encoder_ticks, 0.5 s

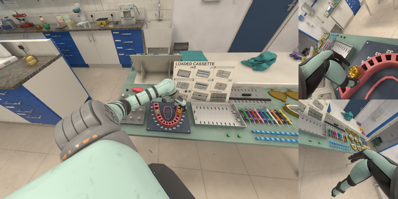R joints 36 -13 18 131 59 -164 56, 439 -224 1041, 0 0 -100, 100 0 0, 81, tips 13 -10 103, 18 89 104, 3 90 105. L joints 22 41 -11 86 96 -86 -25, 480 294 850, 0 0 -100, -51 86 0, 26, tips 13 -12 104, 13 -66 105, 5 -37 62. Torso joints 301. Base. Head 52 45. Camera 79 65 1430, 39 55 -74, 78 -62 -5
2452,1904,2254,3535,2715,181,2688,81,13,-10,103,18,89,104,3,90,105,2304,2516,1924,3031,3141,1067,1769,26,13,-12,104,13,-66,105,5,-37,62,301,0,0,2048,2634,2559

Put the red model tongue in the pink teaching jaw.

2453,1903,2255,3536,2715,180,2688,81,13,-10,103,18,89,104,3,90,105,2258,2597,1980,3124,3137,1079,1923,43,13,-1,104,13,-78,105,5,-37,62,301,0,0,2048,2633,2559
